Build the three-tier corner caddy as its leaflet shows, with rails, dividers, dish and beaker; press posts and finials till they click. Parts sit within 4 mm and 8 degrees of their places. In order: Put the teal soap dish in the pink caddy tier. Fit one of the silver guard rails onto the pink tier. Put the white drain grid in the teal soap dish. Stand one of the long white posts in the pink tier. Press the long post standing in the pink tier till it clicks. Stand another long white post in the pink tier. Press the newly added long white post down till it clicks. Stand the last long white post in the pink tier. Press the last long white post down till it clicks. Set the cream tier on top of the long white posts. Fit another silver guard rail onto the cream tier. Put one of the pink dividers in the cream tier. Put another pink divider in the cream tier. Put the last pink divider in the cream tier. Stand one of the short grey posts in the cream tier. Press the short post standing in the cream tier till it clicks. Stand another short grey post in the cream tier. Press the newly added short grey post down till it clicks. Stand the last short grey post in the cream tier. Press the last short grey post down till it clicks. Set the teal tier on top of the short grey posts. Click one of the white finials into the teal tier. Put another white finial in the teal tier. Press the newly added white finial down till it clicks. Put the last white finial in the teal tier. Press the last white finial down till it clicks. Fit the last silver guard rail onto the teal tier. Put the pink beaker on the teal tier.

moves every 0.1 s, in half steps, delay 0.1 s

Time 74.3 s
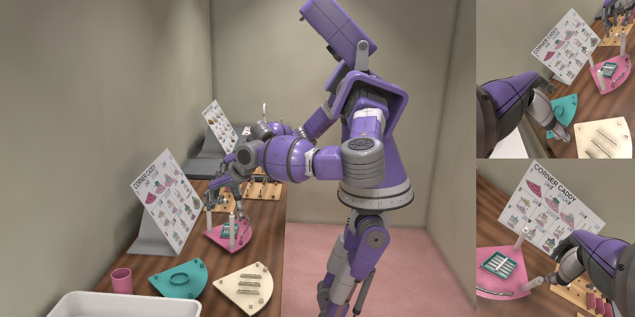C518 R496642629497600503401497512033t517521625i524569626m507569625r490541566e569620678 L493635527500600500574500432096t515511623i524397625m507395625r490460566e572575471

R522454585498486499500 L540554478500574500500i500497499
R526464605497482497500e553450594 L539556481500576500500
R526466613497480497500 L539558481500576500500
R526468613497482497500 L541572480500574500500
R526468601497484497500 L537586481500568500500
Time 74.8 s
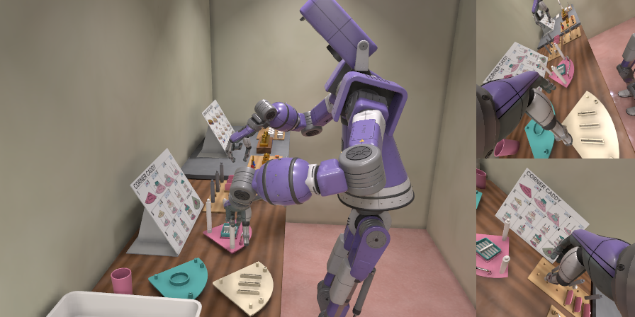C518 R503631656499600501400499495030t515524624i524569626m507569625r491541566e584607702 L504651521500600501513501401096t515512623i524394624m507394625r490460566e570585474

R520476577500486498500 L528600487498550499500
R512484551500490498500 L515604492498528499500
R504494526 L505584497498512500500
L502554500498504500500
R500500502 L502526500
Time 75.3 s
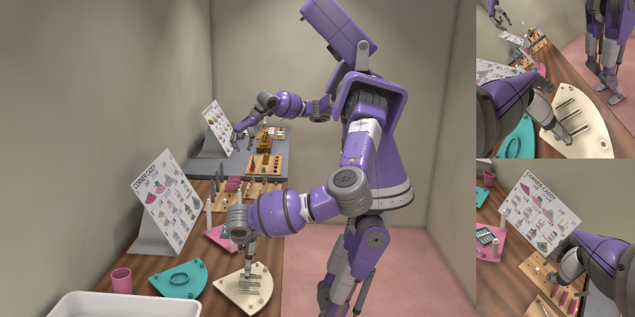C518 R506628669500600500401500488030t515524624i524569626m507569625r491541566e592598709 L508674519500600500487500401096t515512623i524394624m507394625r490460566e567599481

L500508500
hold
L500500500
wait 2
L498516499
L495532497
